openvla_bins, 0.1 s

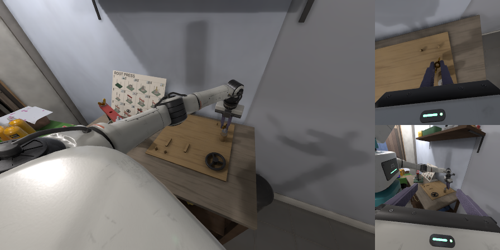R 424 147 47, -55 -40 73, 83 -32 46, 128. L 218 10 731, 7 64 77, 90 29 -32, 18. Base. Head 43 41. Camera 551, 0 -75 -66

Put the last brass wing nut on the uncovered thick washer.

128 128 128 128 128 128 255 110 119 129 127 124 124 0 128 128 128 128 128
